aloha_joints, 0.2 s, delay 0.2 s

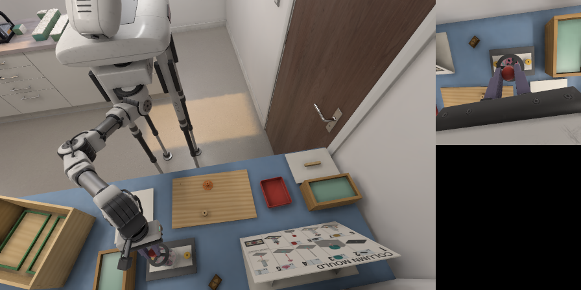R joints 31 104 -78 75 -92 90 37, 890 85 248, 33 4 -94, 13 -99 1, 22. Torso joints 665. Base. Camera 984 314 932, -55 3 -83, 15 99 -5
[0.546, 1.811, -1.360, 1.312, -1.603, 1.568, 0.652, 0.20, 0.665, 0.000, 0.000, 0.000]

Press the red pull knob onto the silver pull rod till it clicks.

[0.541, 1.805, -1.369, 1.303, -1.600, 1.568, 0.648, 0.00, 0.664, 0.000, 0.000, 0.000]
